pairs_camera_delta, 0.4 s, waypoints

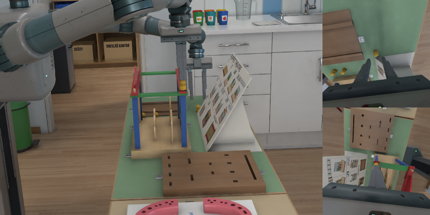R 69 -104 1610, 5 95 32, -100 5 0, 0. L 157 -46 2093, 4 100 4, 100 -4 0, 42. Base. Camera 660, -4 -95 -31

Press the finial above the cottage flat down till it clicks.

R: position x=+0 y=-12 z=-10 rotation rx=-0.1 ry=-0.2 rz=+0.5 grip=+15 | L: position x=+2 y=+24 z=+8 rotation rx=+0.0 ry=+0.0 rz=+0.1 | base forward=+0 left=+0 turn_left=+0.0
